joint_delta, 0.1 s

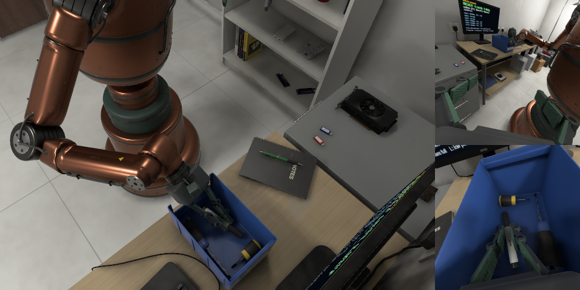R joints -23 39 35 115 -143 60 21, 423 -633 28, 63 -35 -70, -53 -84 -5, 16. L joints 24 46 -7 125 112 -78 131, 452 93 197, -15 -91 -39, -98 18 -4, 138. Torso joints 336. Camera 428 -931 857, -4 55 -84, 100 7 0

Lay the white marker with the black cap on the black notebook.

R498506509509507512503494
